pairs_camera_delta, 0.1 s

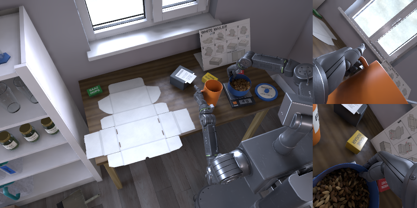R 473 -160 1542, 17 73 67, -61 -45 65, 0, tips 14 33 104, 17 45 106, 4 43 105, -10 38 102, -24 40 92. L 276 -95 1434, 45 -80 39, 89 39 -23, 0, tips 45 -84 65, 19 -38 47, 4 -37 44, -10 -35 39, -24 -36 47. Base. Camera 1261, -3 -57 -82

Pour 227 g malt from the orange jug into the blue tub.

R: position x=-1 y=-8 z=-11 rotation rx=-0.3 ry=+0.2 rz=-0.1 grip=+1 thumb thumb_x=+2 thumb_y=+28 thumb_z=-14 index index_x=-1 index_y=-19 index_z=-9 middle middle_x=+1 middle_y=-7 middle_z=-4 ring ring_x=+1 ring_y=-2 ring_z=-1 | L: position x=+0 y=+0 z=-1 rotation rx=-0.1 ry=+0.2 rz=-0.1 thumb thumb_x=+1 thumb_y=+0 thumb_z=+0 index index_x=+1 index_y=-1 index_z=+1 middle middle_x=+0 middle_y=-2 middle_z=+1 ring ring_x=+0 ring_y=-1 ring_z=+0 little little_x=+0 little_y=+0 little_z=+0 | base forward=+0 left=+0 turn_left=+0.0
